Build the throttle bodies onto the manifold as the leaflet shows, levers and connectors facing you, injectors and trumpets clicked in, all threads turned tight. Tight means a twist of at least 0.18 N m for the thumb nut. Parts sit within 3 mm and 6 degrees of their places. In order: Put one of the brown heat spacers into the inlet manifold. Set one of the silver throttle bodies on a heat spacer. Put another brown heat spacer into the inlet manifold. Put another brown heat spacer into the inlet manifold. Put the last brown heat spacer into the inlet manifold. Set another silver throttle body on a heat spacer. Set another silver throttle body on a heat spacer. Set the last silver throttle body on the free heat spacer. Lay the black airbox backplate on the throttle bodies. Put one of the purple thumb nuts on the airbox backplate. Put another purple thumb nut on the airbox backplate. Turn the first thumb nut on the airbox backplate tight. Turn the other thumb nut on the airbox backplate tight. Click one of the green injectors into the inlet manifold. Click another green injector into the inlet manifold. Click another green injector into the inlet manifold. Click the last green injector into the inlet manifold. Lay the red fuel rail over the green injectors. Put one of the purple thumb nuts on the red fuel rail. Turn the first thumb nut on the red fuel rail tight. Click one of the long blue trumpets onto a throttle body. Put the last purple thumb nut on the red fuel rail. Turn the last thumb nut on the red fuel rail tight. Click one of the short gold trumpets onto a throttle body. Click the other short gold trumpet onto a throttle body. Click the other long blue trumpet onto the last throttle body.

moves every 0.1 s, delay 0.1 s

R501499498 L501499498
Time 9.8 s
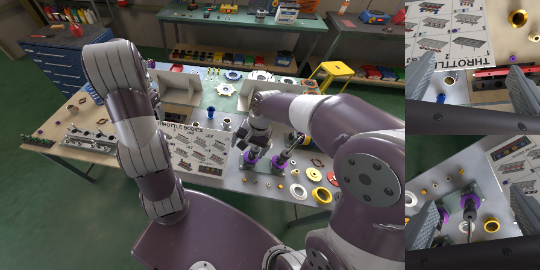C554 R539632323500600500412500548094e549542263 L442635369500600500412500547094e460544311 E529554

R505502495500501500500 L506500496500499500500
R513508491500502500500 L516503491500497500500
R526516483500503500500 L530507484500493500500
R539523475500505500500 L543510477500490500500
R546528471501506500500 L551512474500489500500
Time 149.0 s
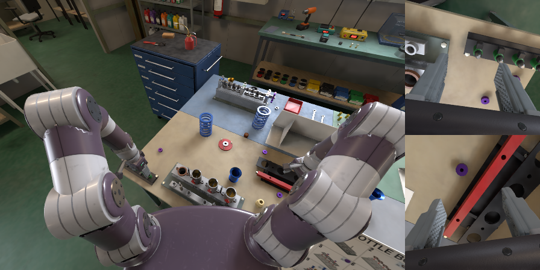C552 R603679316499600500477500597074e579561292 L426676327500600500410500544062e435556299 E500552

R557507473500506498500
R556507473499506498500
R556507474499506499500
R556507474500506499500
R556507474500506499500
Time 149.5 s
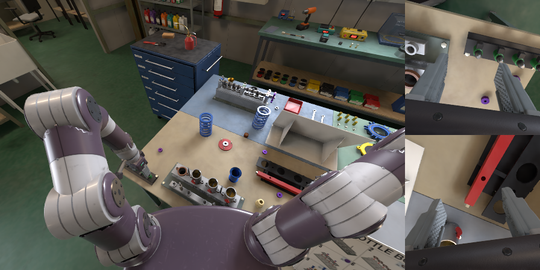C552 R633683303499600500488500599074e596570285 L426676327500600500410500544062e435556299 E500552

R556507474500506498500
R554507475499505498500
R550507477499505499500
R537505483500504499500
R523502489
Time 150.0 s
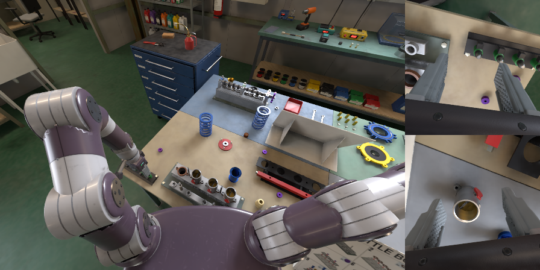C552 R661687290499600500498500600074e611584277 L426676327500600500410500544062e435556299 E500552

R510499494500501498500
R503499497
hold
hold
hold
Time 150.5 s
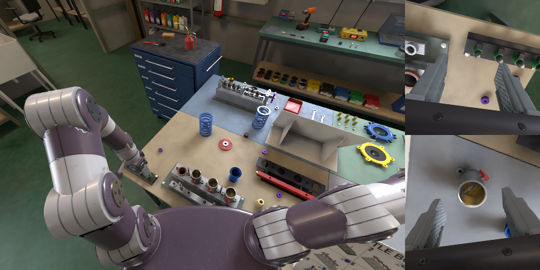C552 R667687287500600500500500600074e614588275 L426676327500600500410500544062e435556299 E500552

hold
R499498500
R499498501
hold
hold
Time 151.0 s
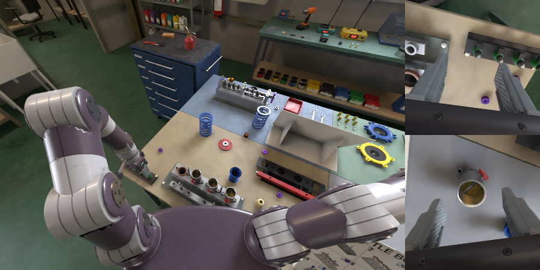C552 R667687288500600500500500600074e614588275 L426676327500600500410500544062e435556299 E500552

hold
R501505498500503500500
R503511497500507500500
R506519496500510500500
R507524496500511500500
R504525497500508500500
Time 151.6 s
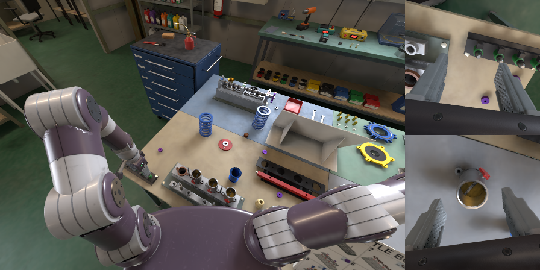C552 R669692287500600500509500600074e616593275 L426676327500600500410500544062e435556299 E500552

R501522499
R499520499500501499500
R498517499
R499510499
hold
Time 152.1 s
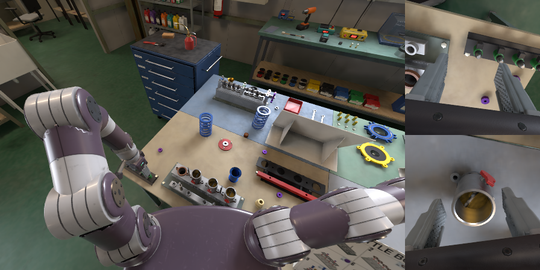C552 R670705286500600500516500599074e619603275 L426676327500600500410500544062e435556299 E500552

hold
hold
R499499500500500500460
R499499500500500500460
R499499500500500500460
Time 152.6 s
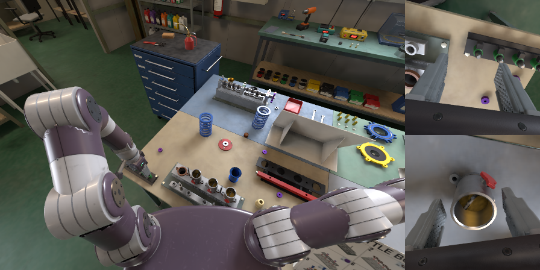C552 R670705286500600500516500599060e619603275 L426676327500600500410500544062e435556299 E500552

R499499499500500500460
R499499499500500500490
R499499499500500500490
R499499499500500500490
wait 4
R498488499 L489500495500496500500
R495475499 L476500491500491500500
R493457498 L461500486500485500500
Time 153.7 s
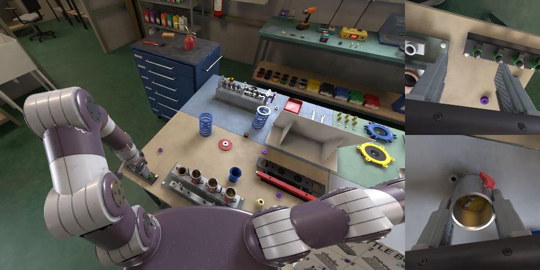C552 R670704286500600500516500599050e618602275 L424676326500600500409500542062e434556298 E500552

R490444498 L449500482500480500500
R489437497 L444500480500478500500
R487438498 L446500480499479501500
R482447501500497501500 L460499485499484501500
R475457506500494501500 L474499490500490501500
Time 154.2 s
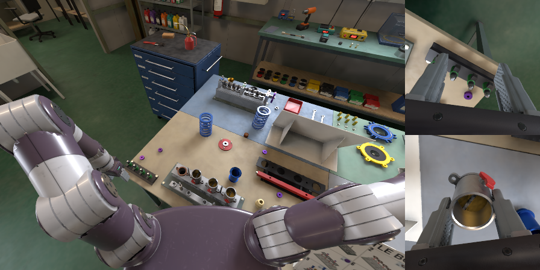C552 R665677285501600500516500599050e610580273 L400676318501600500401501510062e420557293 E500552

R463471513500490501500 L487500495500495501500
R453481519500486501500
R446490523500483501500
R442494526500482500500
R442497526500482501500
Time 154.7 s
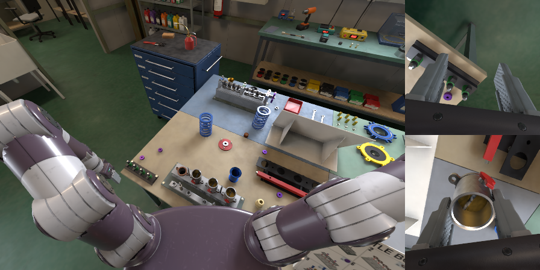C552 R645664293500600500496500600050e595562276 L393676315500600501400500500062e416558291 E500552

R442497525500482501500
R443497524500482501500
R442497524501482501500
R441497525501481501500
R441498526500481501500
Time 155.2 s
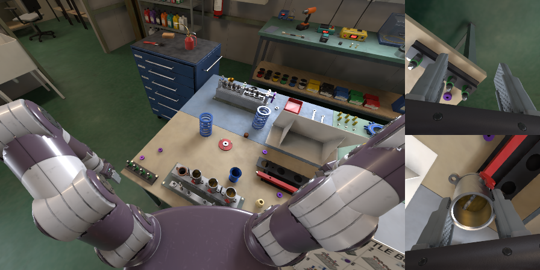C552 R615663306501600500464501593050e577554281 L394676315500600500400500501062e417558291 E500552

R442498525500481501500
R443498525501482502500
R443497524501482502500
R442497524501481501500
R442498523501482501500
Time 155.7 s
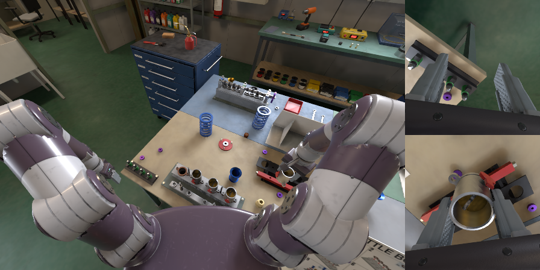C552 R582662321501600499433501574050e559550286 L394676315500600500400500501062e417558291 E500552

R442498520500482502500
R441498516500482502500 L500499499
R439498514501482501500
R438498511501482501500
R437498510500482502500
